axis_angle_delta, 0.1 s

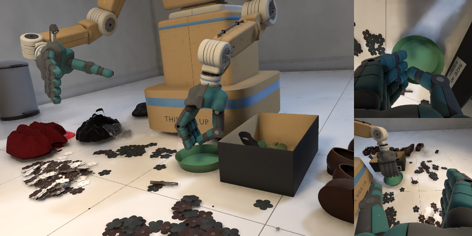R 609 -118 304, 0 90 -43, 100 -2 -4, 156, tips 0 -96 181, 43 93 184, 14 93 184, -14 93 184, -43 93 184. L 435 181 79, 4 -23 -97, -20 95 -24, 0, tips 0 -1 172, 43 -25 183, 14 -25 183, -14 -25 183, -43 -25 183. Camera 1140 624 375, -77 -58 -25, -57 81 -11

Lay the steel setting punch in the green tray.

right position: 0.0 0.0 0.0
left position: 2.8 0.3 -0.2; rotation: 0.02 0.03 1.00 2.0; thumb: 0.0 0.0 0.0; index: 0.0 0.0 0.0; middle: 0.0 0.0 0.0; ring: 0.0 0.0 0.0; little: 0.0 0.0 0.0
